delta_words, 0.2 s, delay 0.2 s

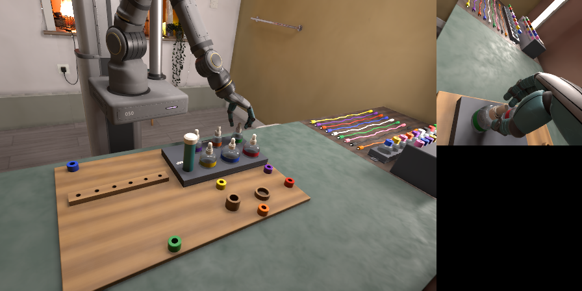R 116 338 723, 8 100 0, 99 -8 -7, 34, tips 13 17 105, 18 65 105, 3 62 105. Base. Camera 1177, 7 51 86, 99 -13 0

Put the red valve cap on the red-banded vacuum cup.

R right 1 up 13 near 1 open 1t500499500i500498500m500500500 B500500500
